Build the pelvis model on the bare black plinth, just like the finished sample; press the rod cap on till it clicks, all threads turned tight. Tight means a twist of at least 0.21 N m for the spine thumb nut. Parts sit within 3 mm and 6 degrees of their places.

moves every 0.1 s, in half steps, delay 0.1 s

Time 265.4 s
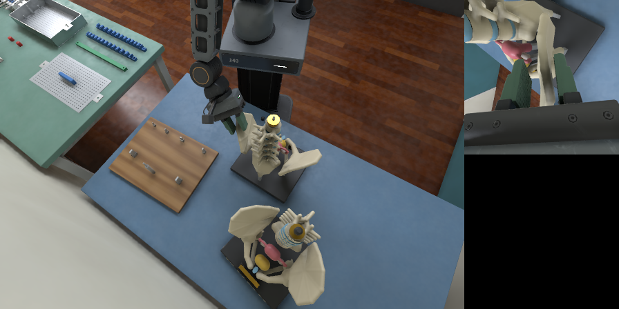C566 R494660341540577451411545498031e490547403

R522472575523466531500
R542500585531458541500
R551524590534452546500
R552550589534448546500
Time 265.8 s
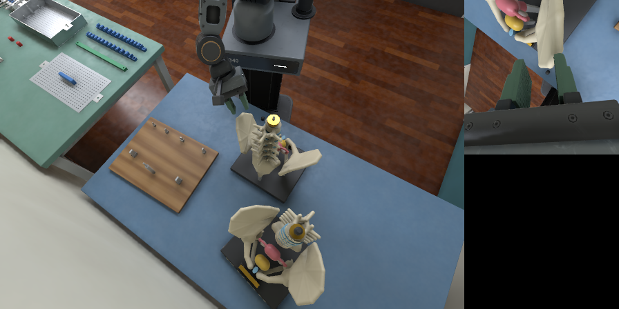C566 R499654359529592475405525480031e501538418

R550572585531446543500
R545596570526450534500
R540614554521454524500
R535624539512462513500
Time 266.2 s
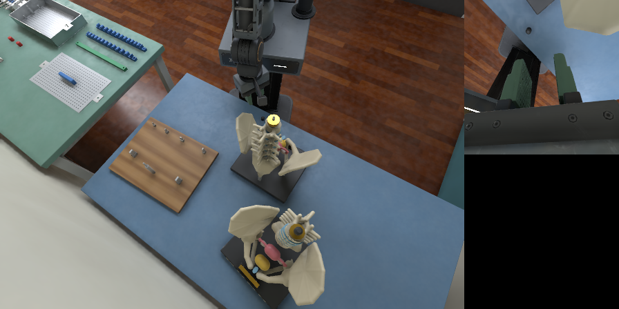C566 R508669374507600500413506451031e506542409

R533626532503470505500
R529624528496474502500
R524610521490478499500
R518584516489482498500
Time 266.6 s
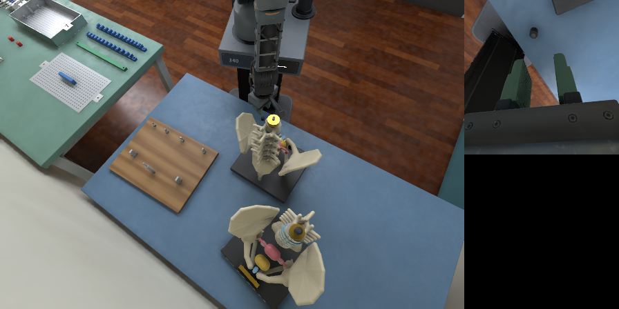C566 R515696382499600506427503431031e515562382

R512556511491486498500
R506528505
R501508501
hold
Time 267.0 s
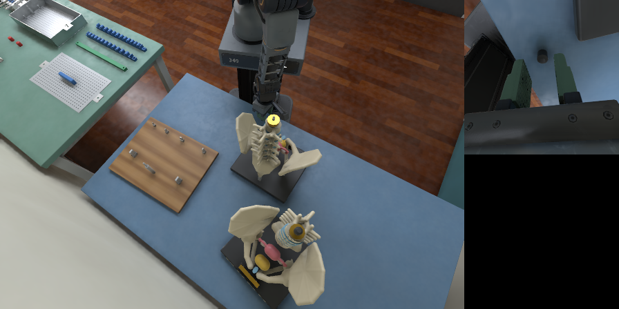C566 R518710385500600500435500424031e520576373

hold
hold
R493520505
R486540509
R491544508
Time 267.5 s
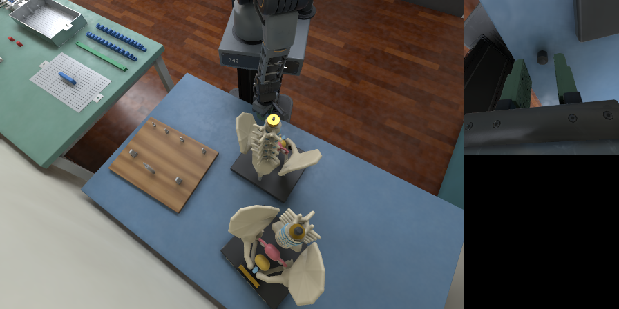C566 R517713385500600500435500424031e518581371

R497538503
R500522500
R500506500
hold
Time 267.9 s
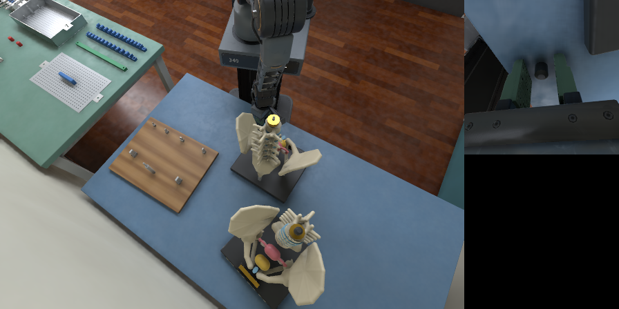C566 R516719386500600500435500424031e518586368

hold
R500500500500500500469
hold
hold
hold
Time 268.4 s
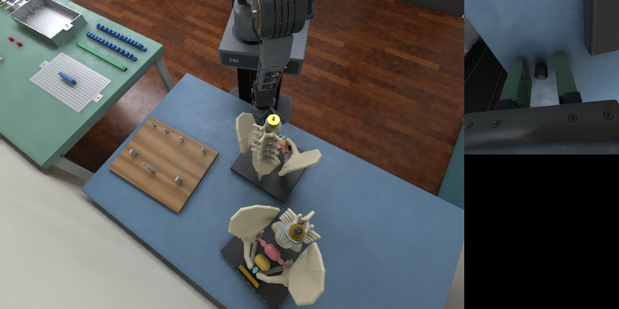C566 R516719386500600500435500424030e518586368

hold
hold
R500496500
R500478500
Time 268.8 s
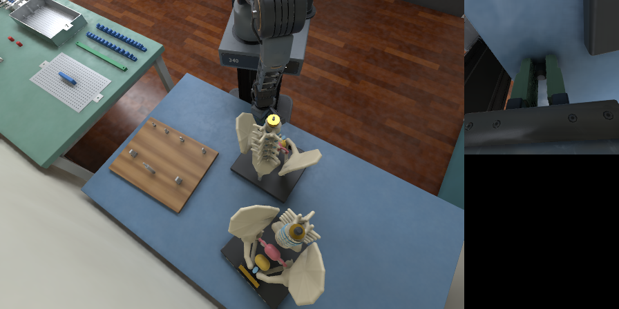C566 R516719386500600500435500424014e518586368

R501458496499500499500
R507436471489496498500
R512420444479490497500
R518410420467486498500
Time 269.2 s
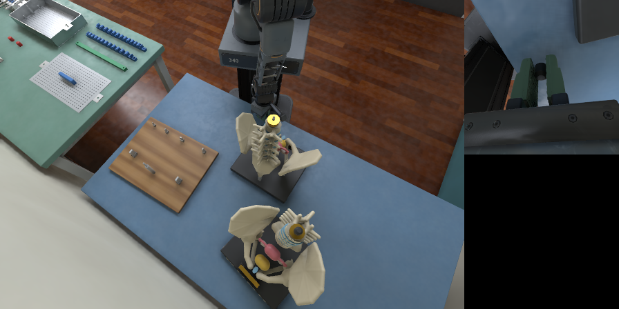C566 R517711383501600496435498424014e518577372

R521406407460486497500
R524400401457486497500
R522396402459484498500
R520392408460484500500
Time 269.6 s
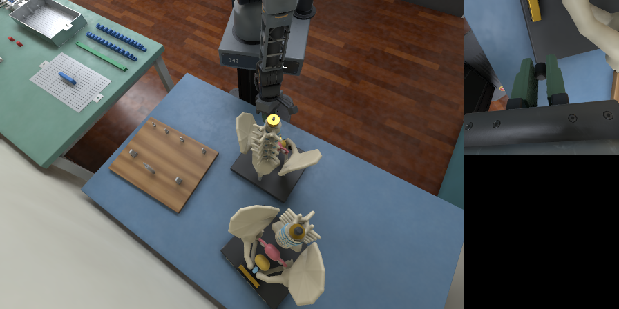C566 R522688362505594466445475421014e517554390

R518388417462486501500
R511380424465488504500
R503378436472488505500
R491374450483490507500
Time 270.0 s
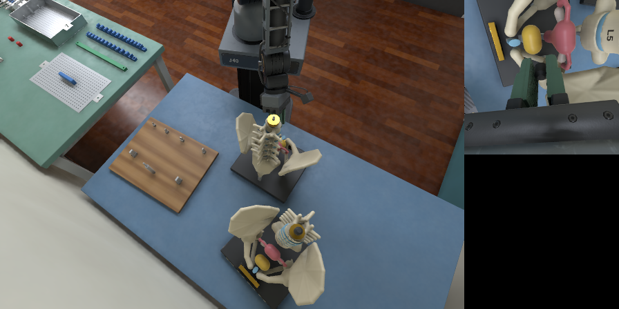C566 R525666346508583445452455424014e515545403

R484374464493492507500
R476378484505492510500
R473382497513492509500
R475386483517496507500
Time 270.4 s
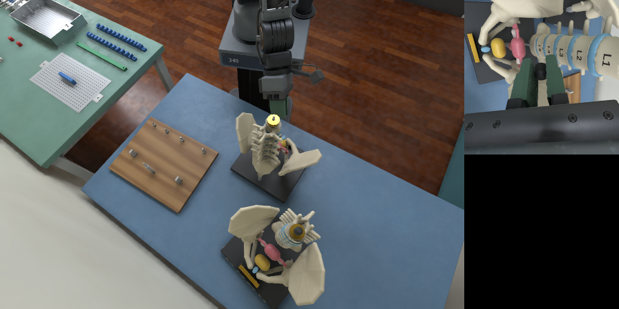C566 R522639338508581441460448424014e510536425

R479392460517504507500
R480418447530514505500
R479452452547524499500
R485484460555528495500
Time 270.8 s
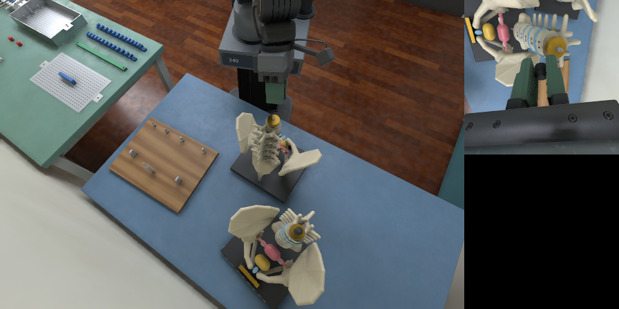C566 R518616332503589455461460417014e509535431

R497504473555524498500
R503508484545518500500
R504508490533514499500
R501506496517508499500
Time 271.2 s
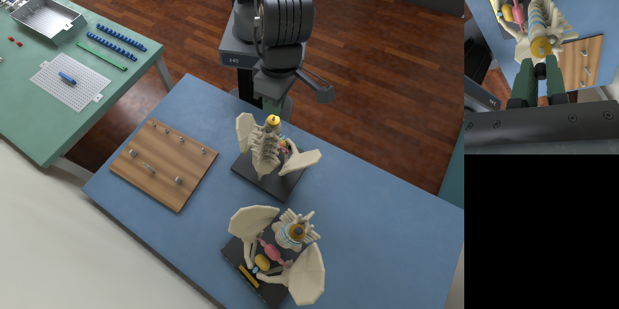C566 R516615325500600492445493417014e510541411

R500502500506502500500
hold
hold
R499512499
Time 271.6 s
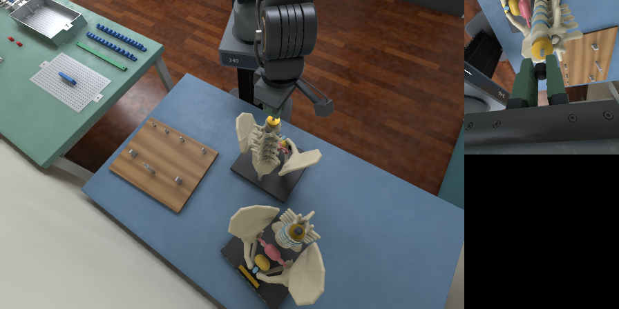C566 R517615325500600500443500418014e511543407

R499522499
R497524500
R500520500
R500520500
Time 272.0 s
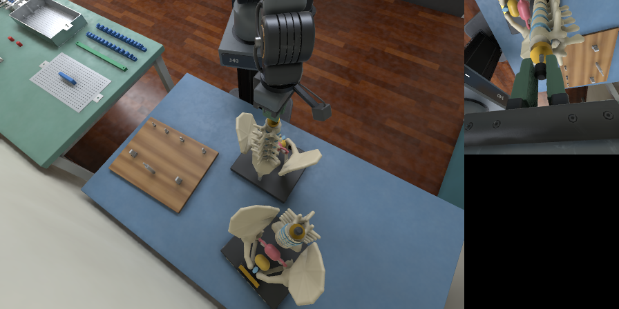C566 R516619325500600500443500418014e511543406

R500520500
R500520500
R500518500
R499518501
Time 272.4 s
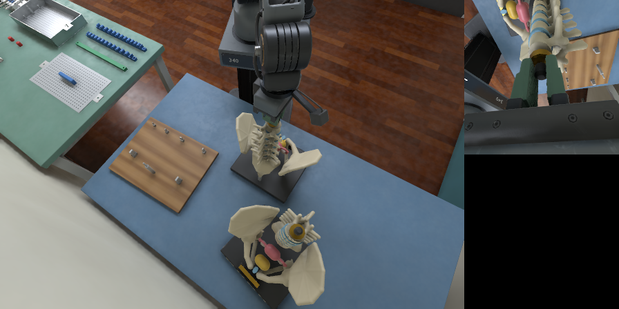C566 R516622324500600499443499418014e511544405

hold
hold
R499506501
R499496501
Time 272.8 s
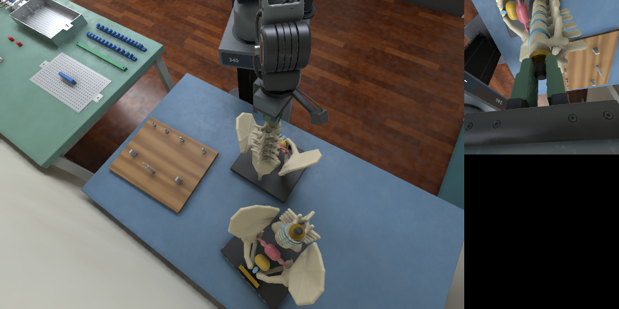C566 R516622324500600499443499418014e511543405

R499494501
hold
hold
R499494501500500500536
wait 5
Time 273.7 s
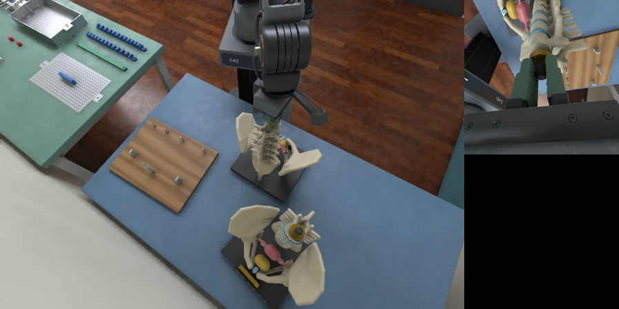C566 R516622324500600500443500418014e511544405

hold
hold
hold
hold
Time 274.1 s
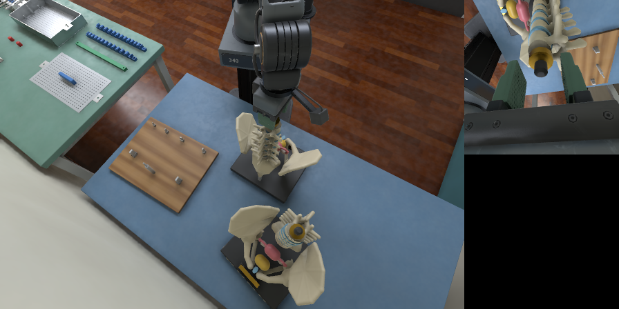C566 R516622325500600499443500418049e510543405

hold
hold
R500490500
R500470500
R499456510
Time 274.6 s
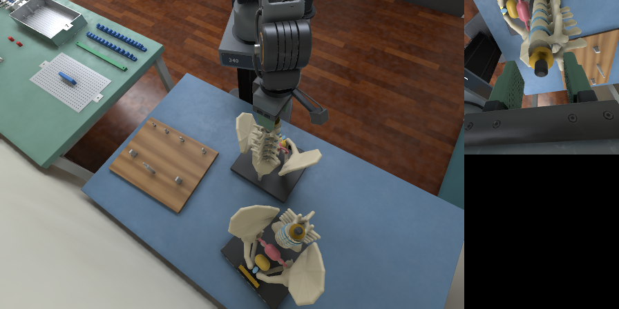C566 R516621325500600500443500418050e510543405

R499452528
R498456557
R498462587
R498470602
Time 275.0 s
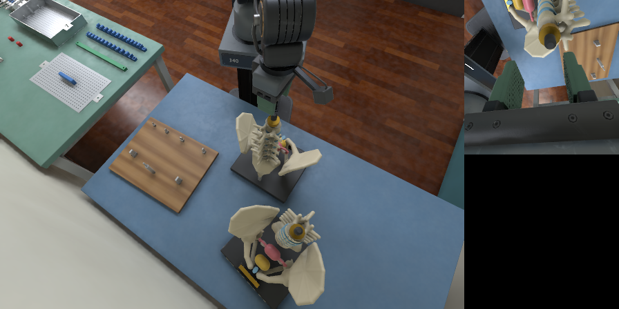C566 R516611331500600499443500418050e510539414

R496472604
R498478587
R498484562
R499492537
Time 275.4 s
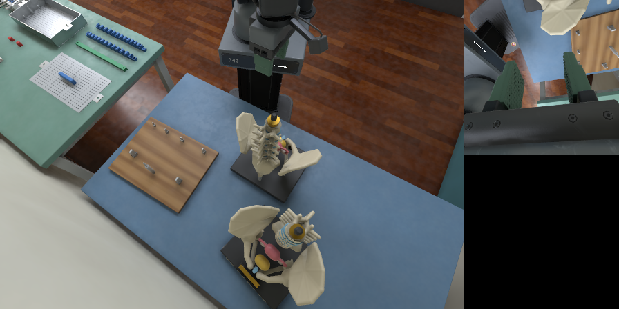C566 R515605352500600499443499418050e509534435

R500496516
hold
hold
hold
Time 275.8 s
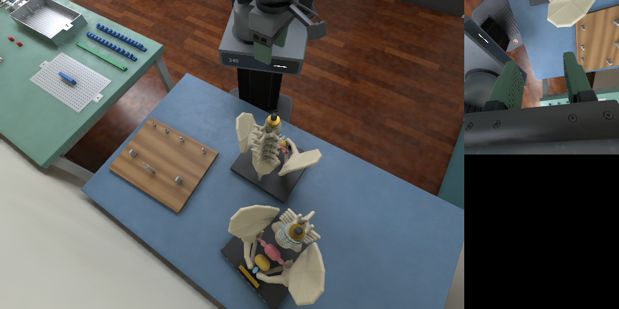C566 R515604357500600499443500418050e508534440

hold
hold
hold
hold
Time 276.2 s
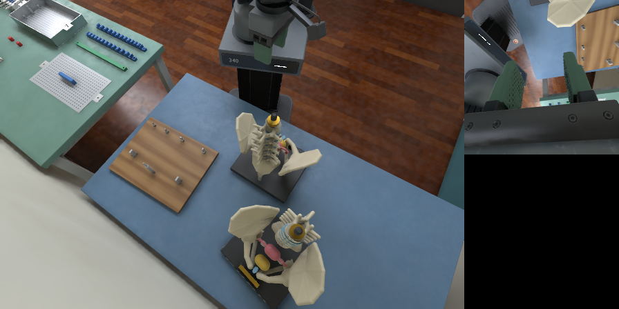C566 R515604357500600500443500418050e509534440

hold
hold
hold
hold
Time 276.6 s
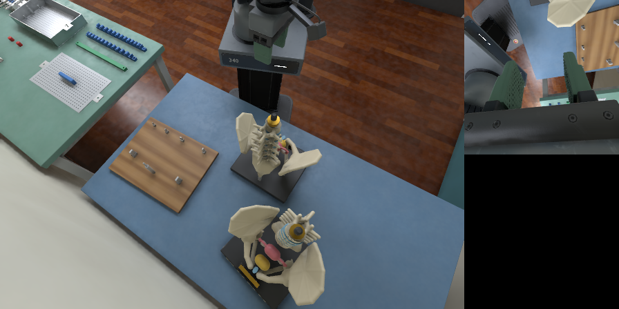C566 R515604357500600500443500418050e509534440

done
